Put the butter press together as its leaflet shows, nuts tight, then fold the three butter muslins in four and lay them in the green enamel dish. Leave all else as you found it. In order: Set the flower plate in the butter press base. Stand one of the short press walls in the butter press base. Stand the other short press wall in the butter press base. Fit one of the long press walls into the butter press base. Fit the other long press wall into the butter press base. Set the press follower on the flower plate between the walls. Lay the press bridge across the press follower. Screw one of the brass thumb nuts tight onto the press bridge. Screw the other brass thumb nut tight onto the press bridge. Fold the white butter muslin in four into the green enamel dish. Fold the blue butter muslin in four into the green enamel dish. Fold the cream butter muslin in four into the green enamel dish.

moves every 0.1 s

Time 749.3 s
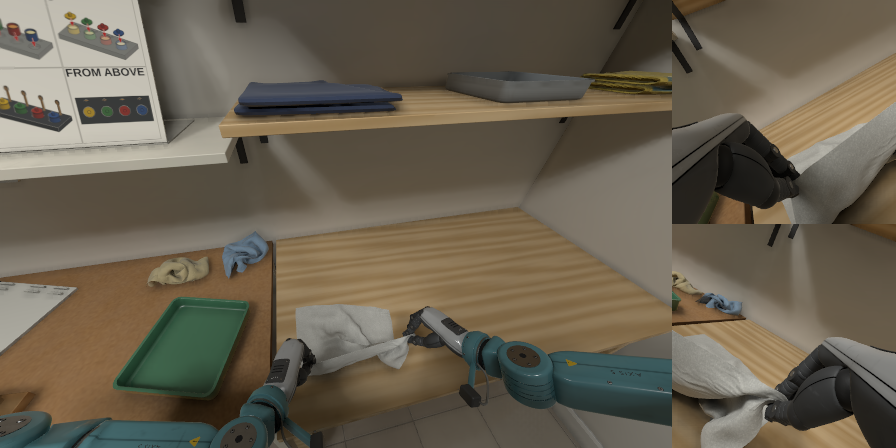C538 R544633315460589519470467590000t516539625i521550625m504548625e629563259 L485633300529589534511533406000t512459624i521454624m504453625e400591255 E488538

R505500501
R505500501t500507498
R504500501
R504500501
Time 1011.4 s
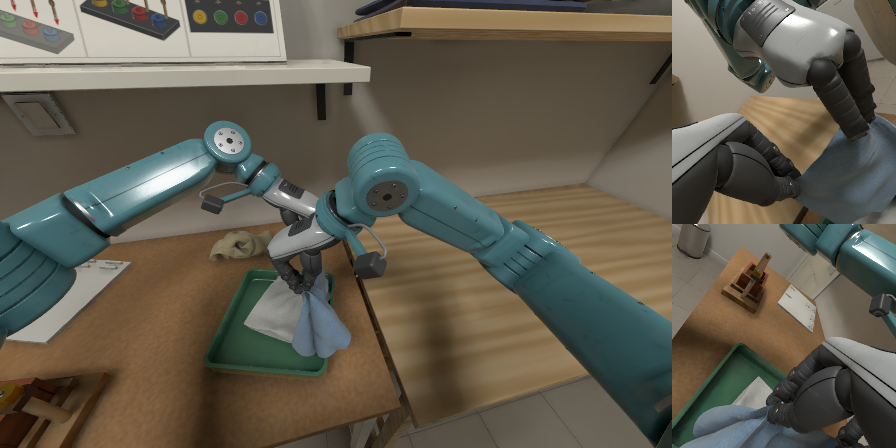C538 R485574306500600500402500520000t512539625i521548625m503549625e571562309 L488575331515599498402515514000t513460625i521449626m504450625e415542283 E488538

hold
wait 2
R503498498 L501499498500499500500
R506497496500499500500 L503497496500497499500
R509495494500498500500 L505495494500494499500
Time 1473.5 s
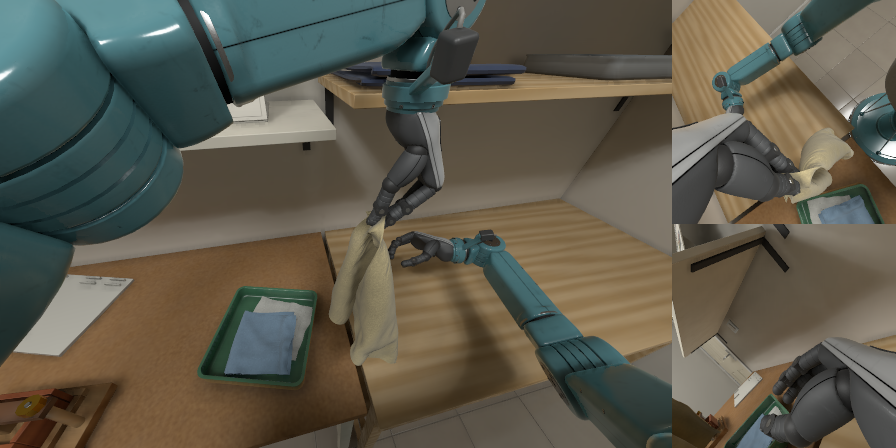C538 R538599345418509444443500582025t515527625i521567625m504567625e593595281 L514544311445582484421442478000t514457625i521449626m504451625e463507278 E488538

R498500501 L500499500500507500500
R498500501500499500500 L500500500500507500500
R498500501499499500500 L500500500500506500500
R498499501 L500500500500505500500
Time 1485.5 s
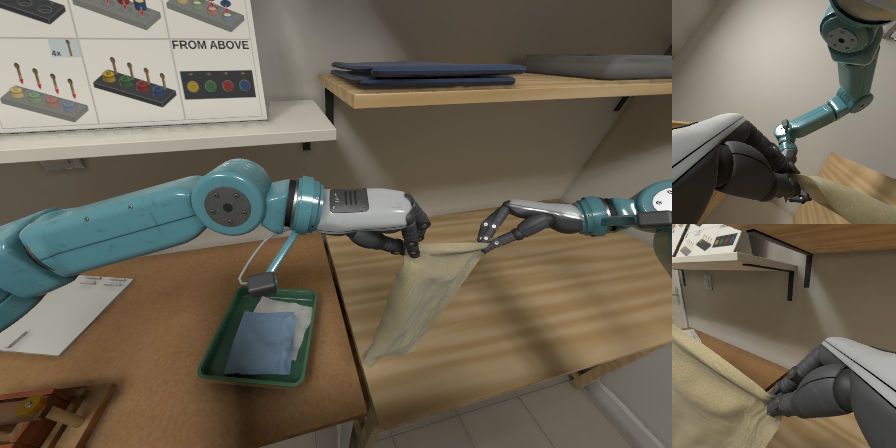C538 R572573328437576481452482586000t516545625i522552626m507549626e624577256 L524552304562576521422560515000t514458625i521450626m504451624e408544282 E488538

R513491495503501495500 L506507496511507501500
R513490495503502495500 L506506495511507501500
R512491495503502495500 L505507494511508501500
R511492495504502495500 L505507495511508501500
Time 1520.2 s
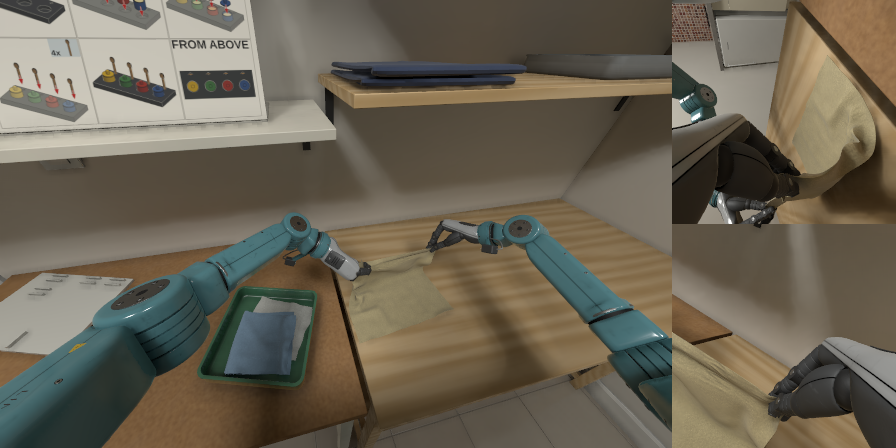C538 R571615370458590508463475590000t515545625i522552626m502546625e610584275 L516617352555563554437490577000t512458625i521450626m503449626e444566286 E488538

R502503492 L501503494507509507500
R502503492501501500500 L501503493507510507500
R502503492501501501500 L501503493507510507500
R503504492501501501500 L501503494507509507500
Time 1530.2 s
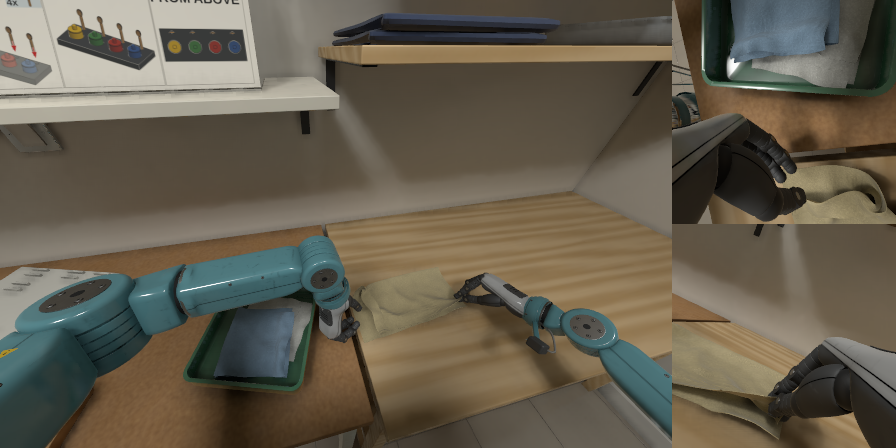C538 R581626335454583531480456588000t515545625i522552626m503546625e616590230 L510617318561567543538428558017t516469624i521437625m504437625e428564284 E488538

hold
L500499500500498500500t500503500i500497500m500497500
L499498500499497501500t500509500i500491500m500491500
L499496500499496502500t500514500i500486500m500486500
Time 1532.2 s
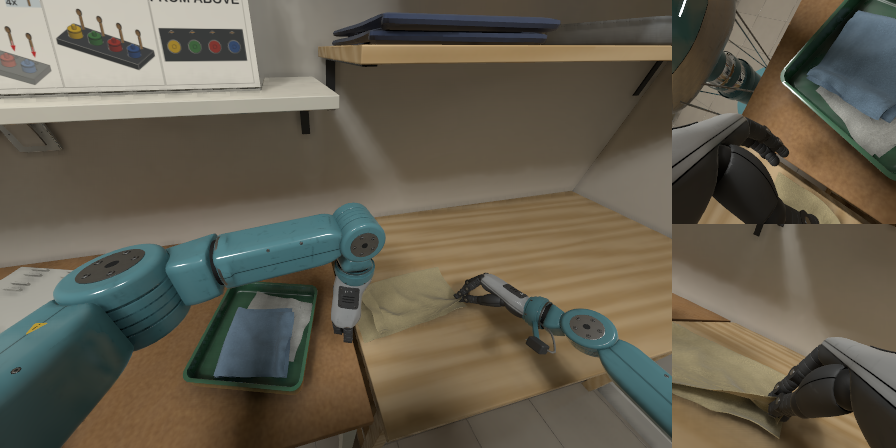C538 R581626335454583531480456588000t515545625i522552626m503546625e616590229 L504607318507585553508447584070t515496624i521411625m504411625e442553288 E488538

L501500503497485500500
L501501503497485499500
L502501503497485498500
L503500503497485498500
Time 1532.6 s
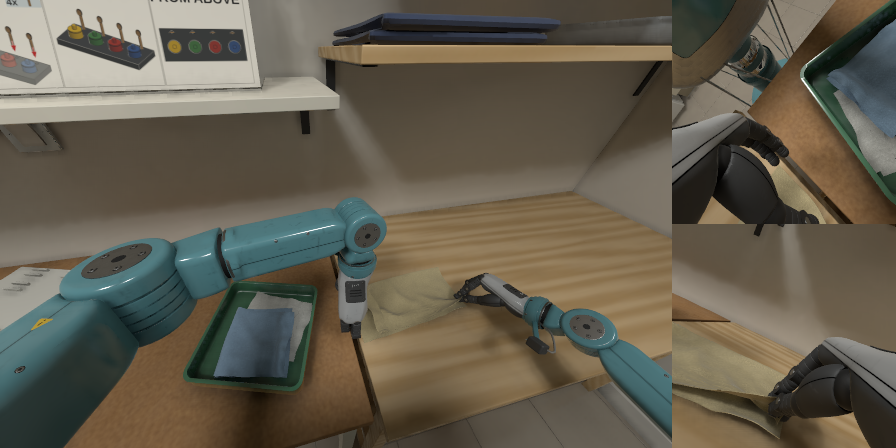C538 R581626335454583531480456588000t515545625i522552626m503546625e616590229 L505607319496587549489451586070t515496624i521411625m504411625e444553288 E488538

L503501503497485499500
L502501504497484499500
L502501504497484498500
L503501504497485498500e503499500
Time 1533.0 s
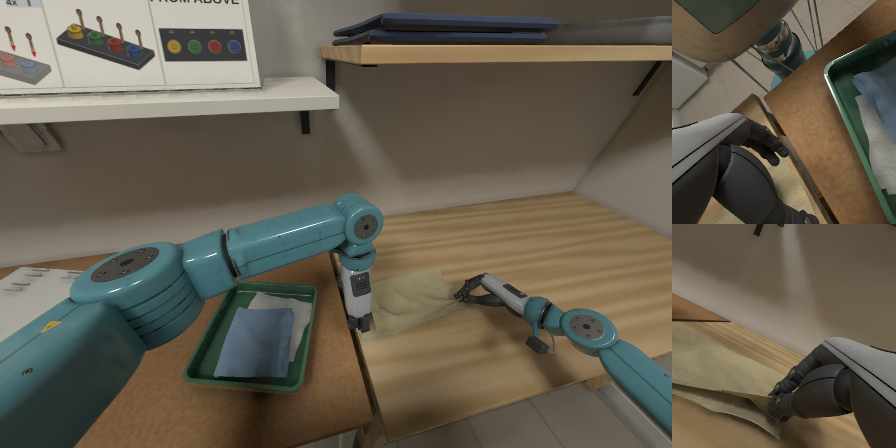C538 R581626335454583531480456588000t515545625i522552626m503546625e616590229 L505608320487589543467455583070t515496624i521411625m504411625e446554288 E488538

L503502504497485499500
L503502505497485499500
L503502505497485498500
L503502505497485499500
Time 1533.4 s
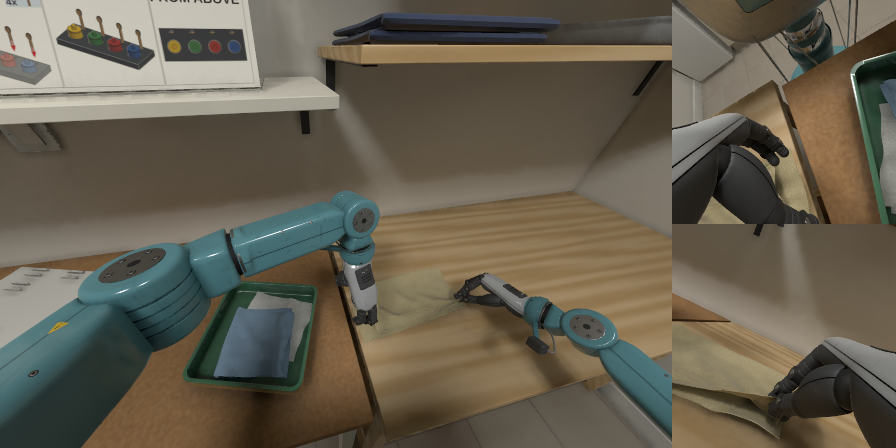C538 R581626335454583531480456588000t515545625i522552626m503546625e616590229 L506608322480592535449460576070t515496624i521411625m504411625e448554287 E488538

L503502505497484499500
L504502505498484499500
L504502505498485499500
L503502505497485498500e502497501
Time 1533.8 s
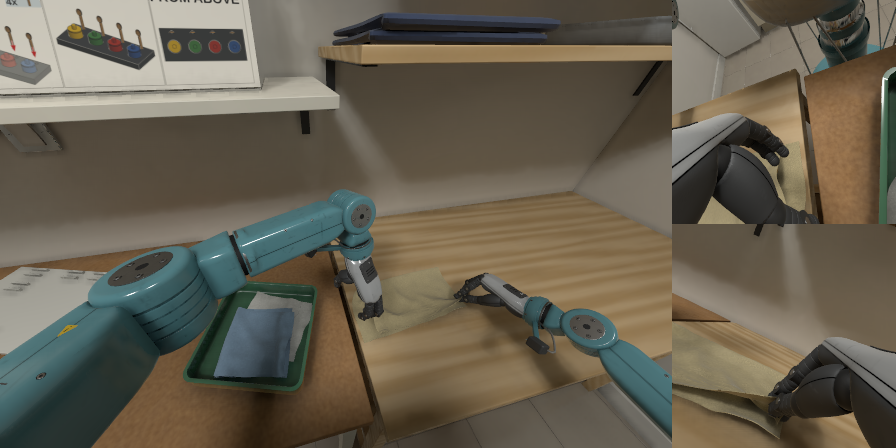C538 R581626335454583531480456588000t515545625i522552626m503546625e616590229 L508609324474593526432463563070t515496624i521411625m504411625e450555287 E488538

L503502505497485498500e500494501
L503502506499485497500e498496502
L505502506499485497500
L505503507500485497500
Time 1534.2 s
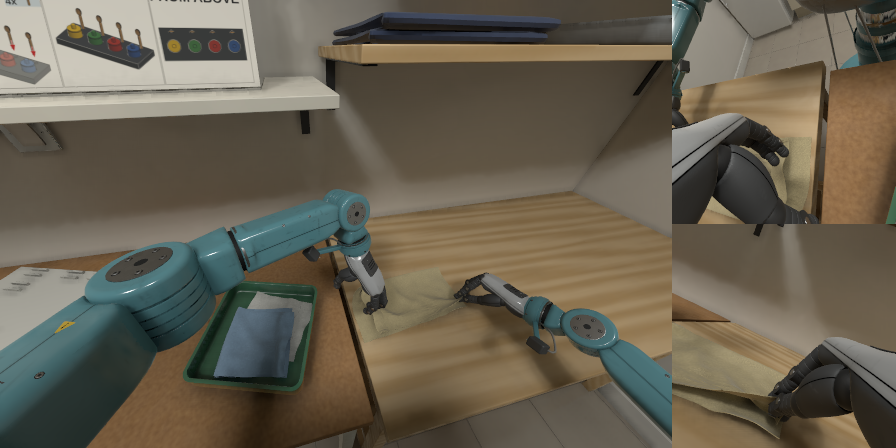C538 R581626335454583531480456588000t515545625i522552626m503546625e616590229 L509610326473595517418468547070t515496624i521411625m504411625e450553287 E488538

L507503507500484496500
L507503508500484496500
L507504508499485496500
L508504508499485496500
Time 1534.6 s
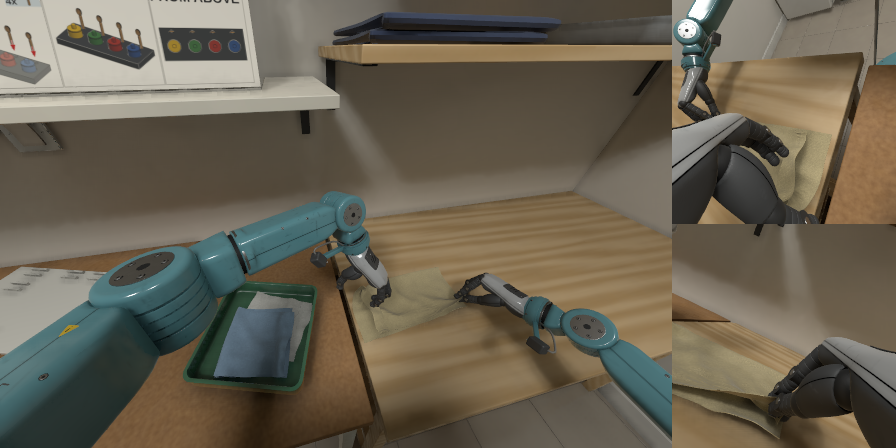C538 R581626335454583531480456588000t515545625i522552626m503546625e616590229 L512612328475596510408473527070t515496624i521411625m504411625e450555287 E488538

L509504508500485497500
L508505508500485497500
L508506507500485496500
L507506507500485496500
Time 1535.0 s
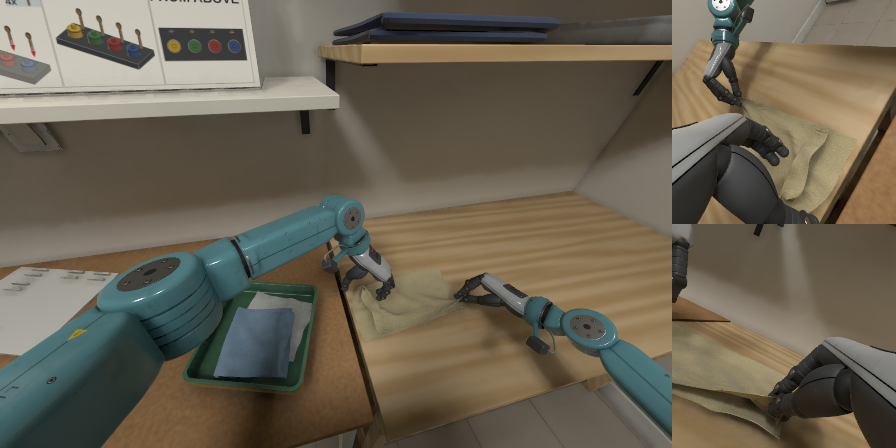C538 R581626335454583531480456588000t515545625i522552626m503546625e616590229 L516614332478598504403478506070t515496624i521411625m504411625e451557286 E488538

L507506507499485496500
L506507506499485497500
L504507504500486497500
L503507503500488497500e492502500
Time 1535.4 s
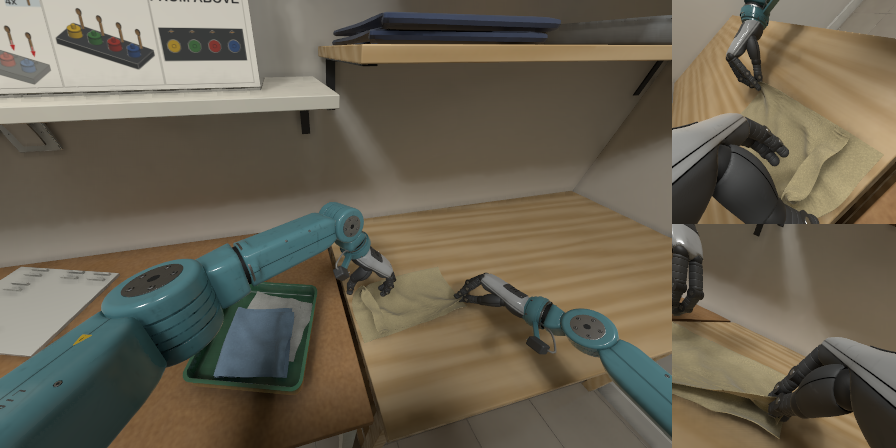C538 R581626335454583531480456588000t515545625i522552626m503546625e616590229 L519617334483598498403483484070t515496624i521411625m504411625e451559286 E488538

L501507502500489497500e493502500
L501507501500491498500e494503500
L501507500500493498500
L500509501500496499500
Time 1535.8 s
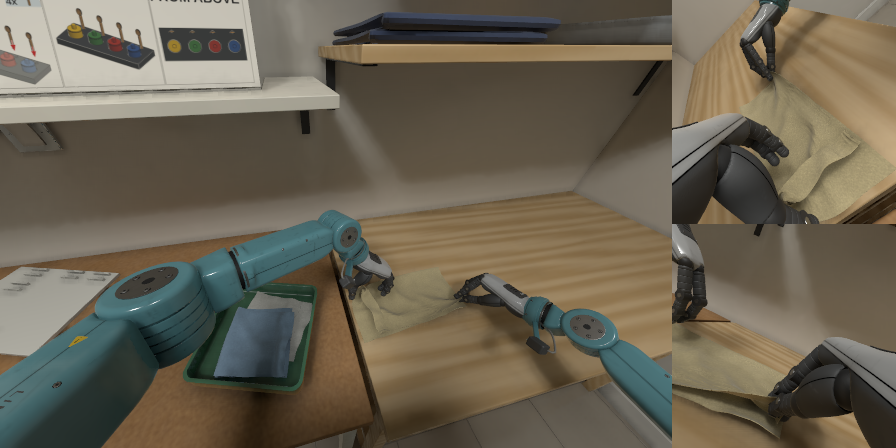C538 R581626335454583531480456588000t515545625i522552626m503546625e616590229 L519620334487599496405486471070t515496624i521411625m504411625e448560286 E488538

L499510500
L500510499
L500510500
L500508501
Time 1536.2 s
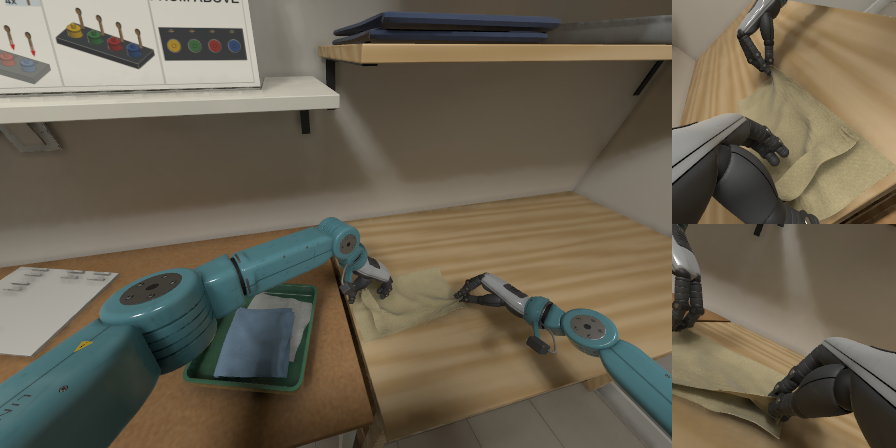C538 R581626335454583531480456588000t515545625i522552626m503546625e616590229 L519624334487599496406486470070t515496624i521411625m504411625e449563285 E488538

L500506500
hold
hold
hold
L499501500
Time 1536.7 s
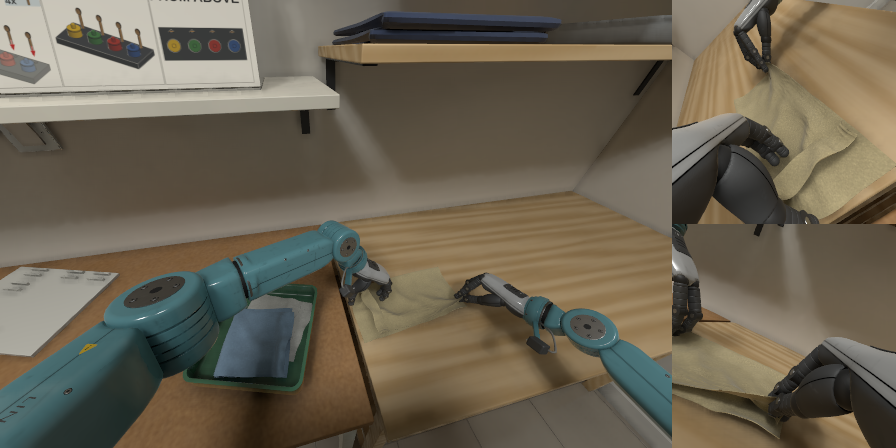C538 R581626335454583531480456588000t515545625i522552626m503546625e616590229 L519625334487599496406486470070t515496624i521411625m504411625e449563285 E488538

L498501500
L497501500
L496500500
L494500499
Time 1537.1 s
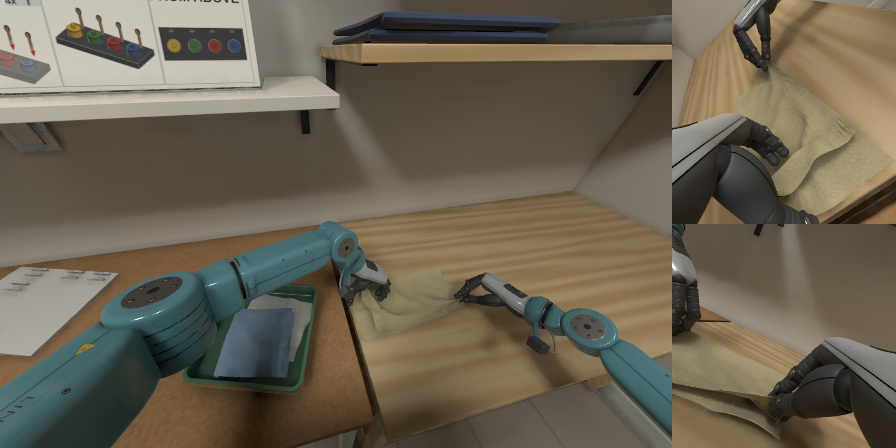C538 R581626335454583531480456588000t515545625i522552626m503546625e616590229 L518626334487599496406486470070t515496624i521411625m504411625e448564285 E488538

L493500499
L493501499
L493501498
L493500498
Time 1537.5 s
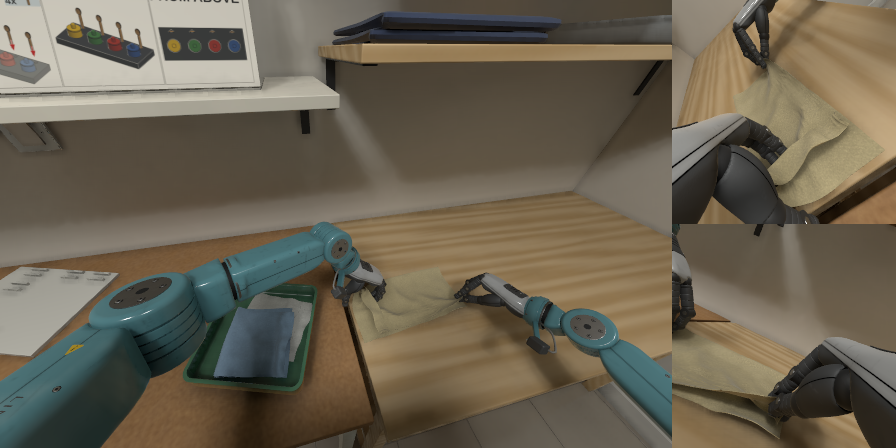C538 R581626335454583531480456588000t515545625i522552626m503546625e616590229 L515626334487599496406486470070t515496624i521411625m504411625e444564285 E488538

L493499498
L492498498
L492497498
L493497499
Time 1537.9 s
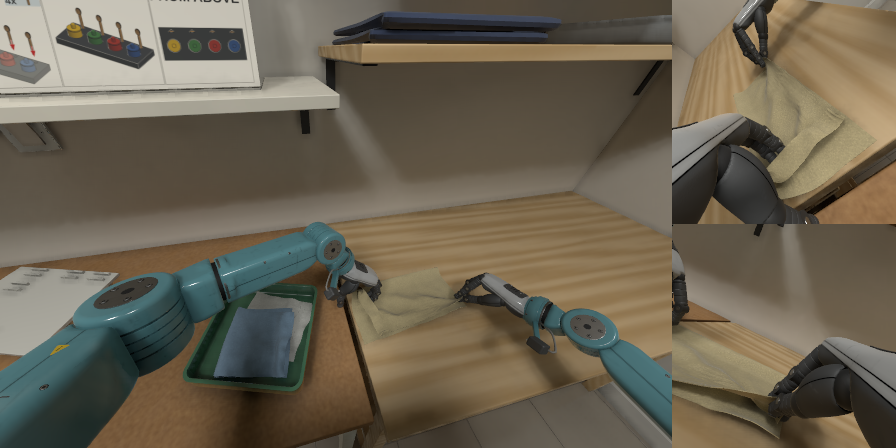C538 R581626335454583531480456588000t515545625i522552626m503546625e616590229 L512625333487599496406486470070t515496624i521411625m504411625e440564285 E488538

L493497499
L493497498
L493497498
L493498498
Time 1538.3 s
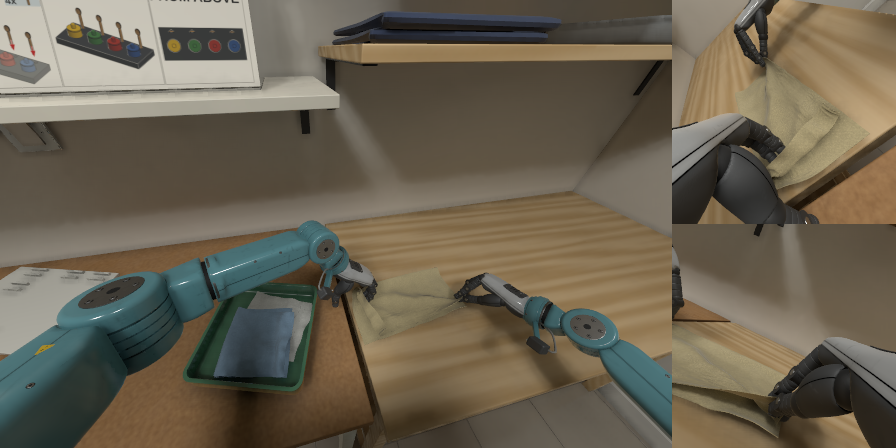C538 R581626335454583531480456588000t515545625i522552626m503546625e616590229 L509624332487599496406486470070t515496624i521411625m504411625e436564285 E488538

L492499498
L493500498
L493500498
L493501498
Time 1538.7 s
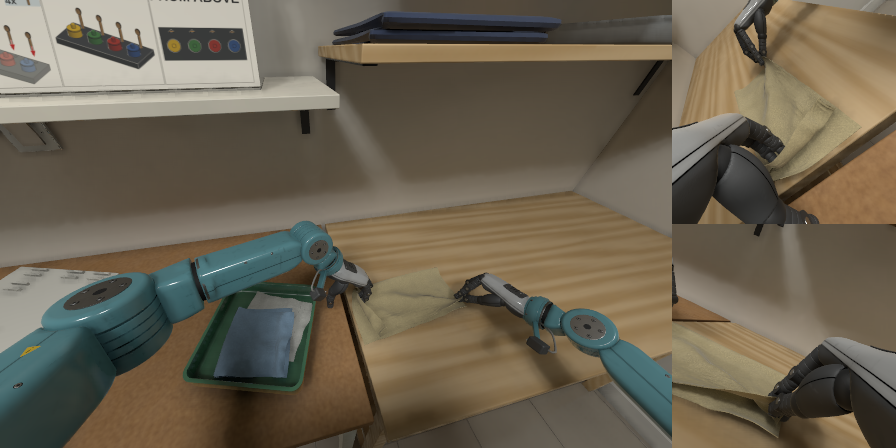C538 R581626335454583531480456588000t515545625i522552626m503546625e616590229 L506624331487599496406486470070t515496624i521411625m504411625e433564285 E488538

L493501498
L493501498
L493502498
L495502498
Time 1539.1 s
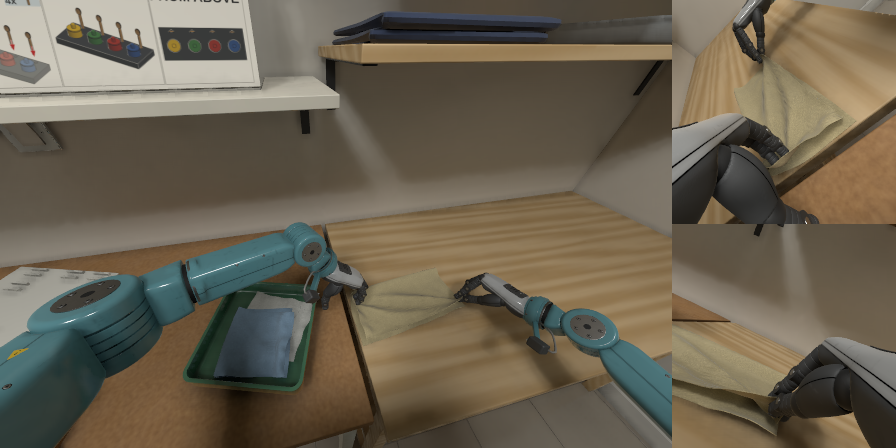C538 R581626335454583531480456588000t515545625i522552626m503546625e616590229 L503624330487599496406486470070t515496624i521411625m504411625e430564284 E488538

L496502498e496498500
L497502499
L497501500
L499501500
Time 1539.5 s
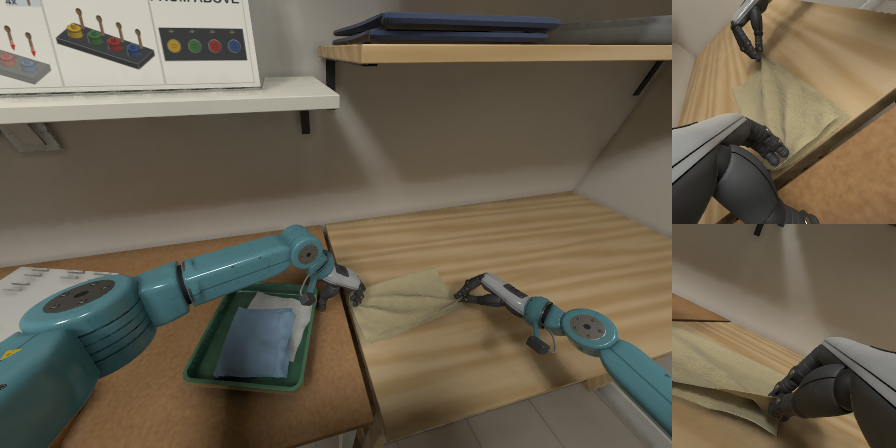C538 R581626335454583531480456588000t515545625i522552626m503546625e616590229 L501625330487599496406486470070t515496624i521411625m504411625e428564284 E488538

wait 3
Rt504529487i497480491m502494496
Rt501508496i499495498m501504499
Rt500486500i499509499m500517501
Rt500482500i500515500m501519501
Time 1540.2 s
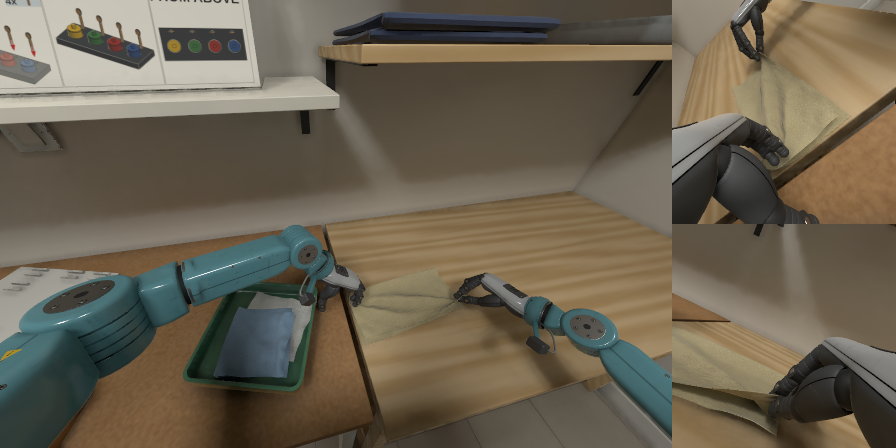C538 R581626335454583531480456588000t514543625i522554626m503552625e616590229 L501625330487599496406486470070t515496624i521411625m504411625e428564284 E488538

Rt502483499i499518500m501517500
Rt501489499i500511500
Ri499503499m501504500
Rt500498500
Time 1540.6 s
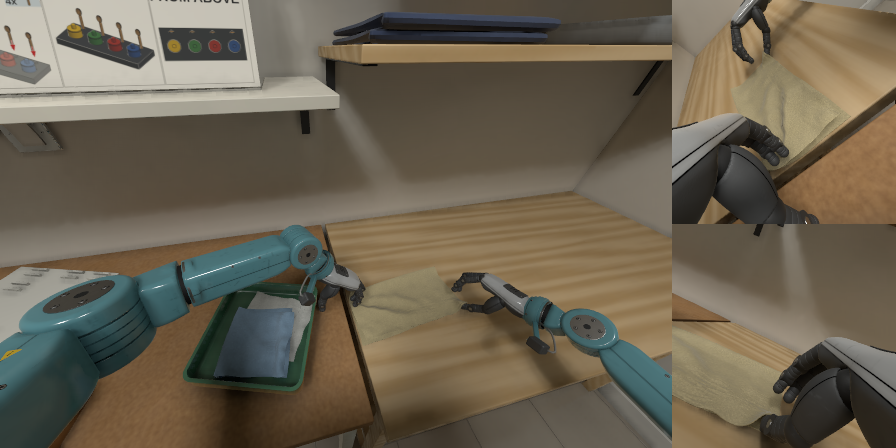C538 R581626335454583531480456588028t515526624i521569625m504568625e616590229 L501625330487599496406486470070t515496624i521411625m504411625e428564284 E488538

Ri500499500
hold
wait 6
R502499498500499499500t500494500i500506500m500506500 L500498500t500495500i500505500m500505500
R504497496t500489500i500512500m500511500 L500497500
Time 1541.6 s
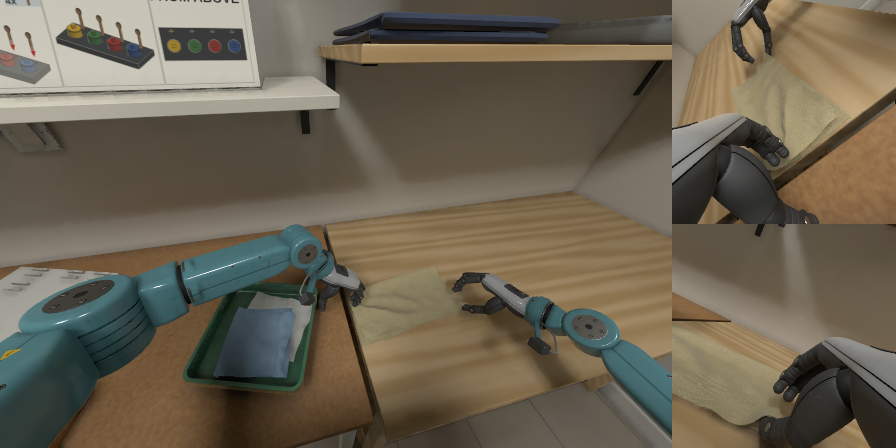C538 R581625335454583531479456587034t515522624i521571626m504572625e616590229 L501625330487599496406486470065t515494624i521413625m504413625e428564284 E488538

R505496494t500488500i500512500m500512500 L500495500t500495500i500505500m500505500
R506495492500499499500 L500494500t500495500i500504500m500504500
R507494491500498499500 L500493500t500493500i500505500
R508493491499497499500 L501493500t500499500i500502500
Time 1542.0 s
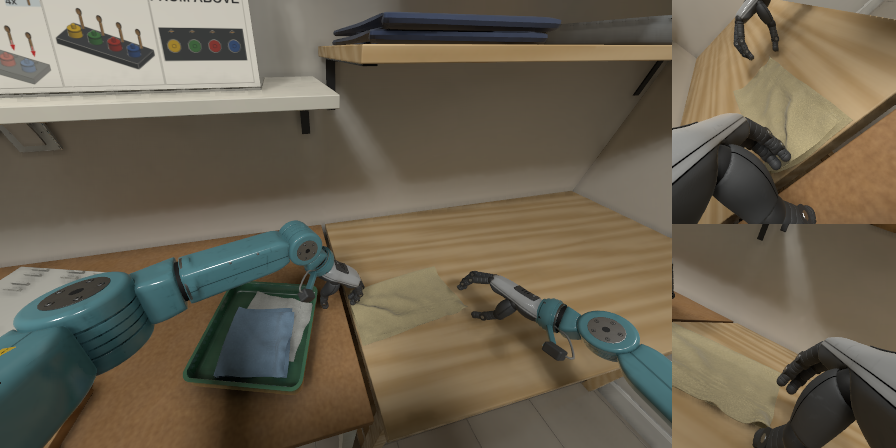C538 R584623331454584530477457587053t515513624i521581626m504581625e617588226 L501622330487599496406486470053t516487624i521419625m504418626e428563284 E488538

R505492493499496498500 L501494501t500494500i500505500m500503500
R502492494499494497500 L501496501500501499500t499501500i500499500m500501500
R500491496499492496500 L501497501
R499490496499490495500 L502497502500500499500
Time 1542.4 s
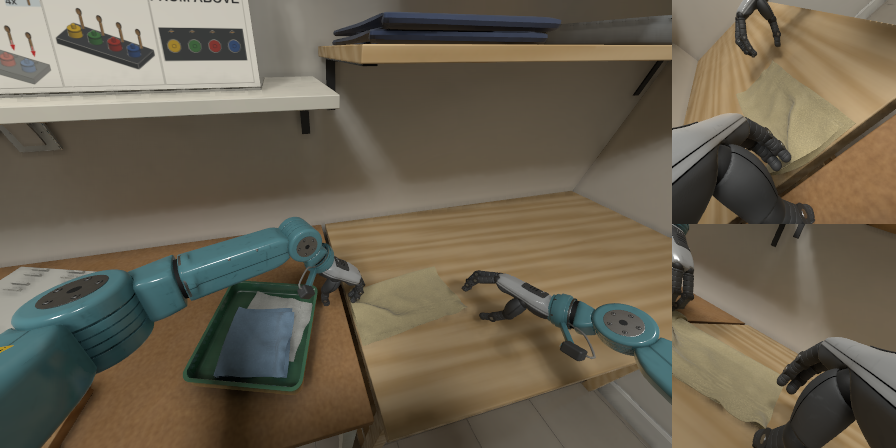C538 R585620329456587524466459585054t515512624i521581625m504582625e619585226 L502620330488599496405487471053t515487624i521419625m504419626e428562285 E488538

R497488496499488495500 L502497503501500499500
R495488496498488495500 L502497503501500499500t500501500
R493488497498488495500 L503497503500500498500
R492488496498488494500 L504498504500500498500
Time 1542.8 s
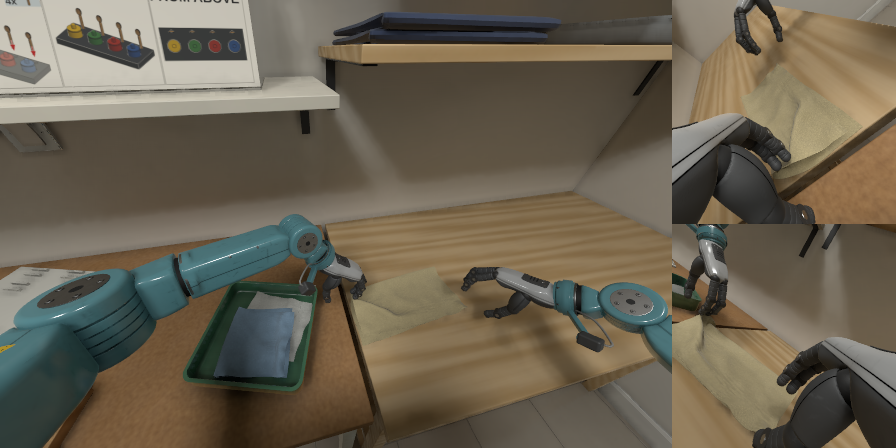C538 R583615327460590514449465578054t515512624i521581625m504582625e623580231 L503619332490599496405489471054t515488624i521419625m504419626e428562285 E488538

R491489496499487494500 L503499504
R490490497499487495500 L503499504501500499500
R490492497498488495500 L503499504501500498500
R489493497498488494500 L503499504
